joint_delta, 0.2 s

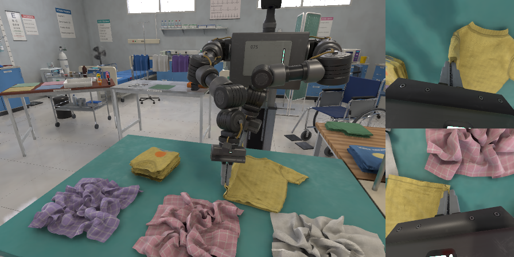R joints 82 4 -103 50 -64 -9 122, 690 -108 839, 27 0 -96, 25 -97 7, 2. L joints 84 -3 -97 89 -71 -9 -13, 467 -82 882, 5 -21 -98, 23 95 -20, 3. Torso joints 751. Base. Camera 1306 -47 1277, -89 -25 -37, -27 96 0

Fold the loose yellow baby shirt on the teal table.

R494492513487497493533498 L491525514514487499575497 B500500500
